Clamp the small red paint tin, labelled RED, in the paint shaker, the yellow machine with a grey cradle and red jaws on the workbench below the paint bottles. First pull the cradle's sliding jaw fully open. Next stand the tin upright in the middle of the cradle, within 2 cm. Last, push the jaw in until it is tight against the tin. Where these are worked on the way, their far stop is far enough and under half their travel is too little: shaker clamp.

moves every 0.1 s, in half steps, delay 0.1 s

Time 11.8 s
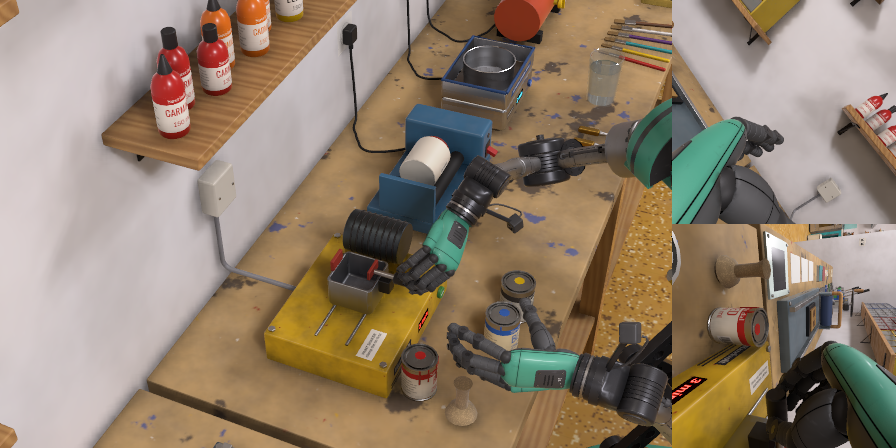C540 R520807573430572505493500400016t514530624i520564625m504557624r488557622l473559609e591809657 L542753494454500589589502546096t515512623i521394624m504394625r487393622l472396602e636821482

R528500486
R521500490t504530488i500479493m500491497r500498500l500497500
R517498492499498499500
hold
hold
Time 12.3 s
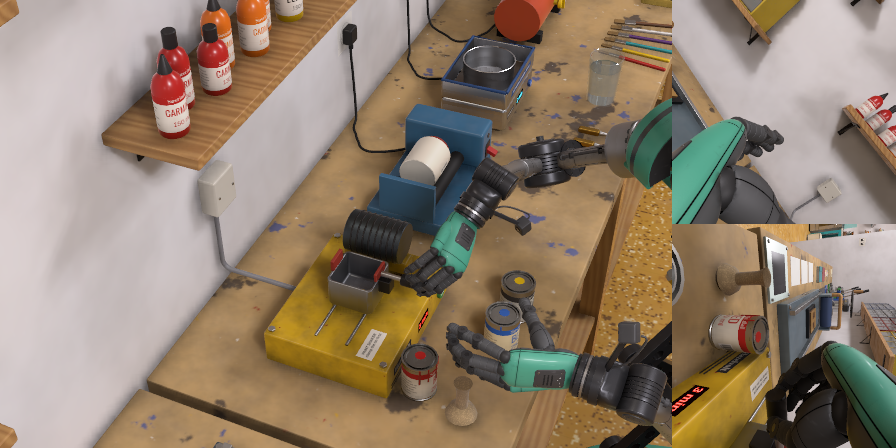C540 R523807571430571506492500400015t514530624i521563626m504556625r488555622l473557609e592809657 L542753494454500589589502546096t515512623i521394624m504394625r487393622l472396602e636821482

Rt503524492i499485495m501495498
R517500492t501509498i499495498m500499499 L506498497
R518500490t500500499i500501500m500501500r500501500l500501500
R520498489t501500500i500502500m500502500r500502500l500502500
R527494487t501499500i500502500m500502500r500503500l500503500
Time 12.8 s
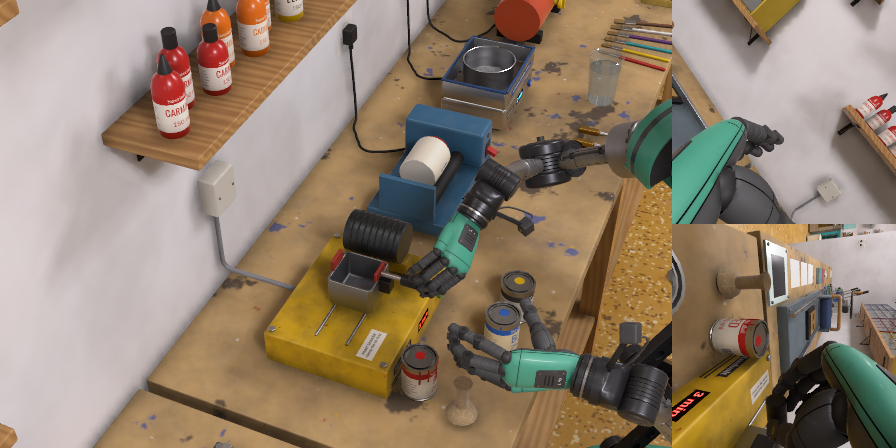C540 R524807570430572505493500400018t513527624i521564626m504557625r488555622l473557609e592809657 L542753493454500589589502546096t515512623i521394624m504394625r487393622l472396602e636821481

R531494483t501499500i500502500m500502500r500503500l500503500
R535496473t500496500i500505500m500507500r500507500l500507500
R534498460500500497500t501491500i500509499m500513500r500516500l500511500 L500500500
R521508442500500494500t501487500i500513499m500513500r500520500l500516501
R506516426500500492500t501484500i500516499m500515500r500516500l498520501
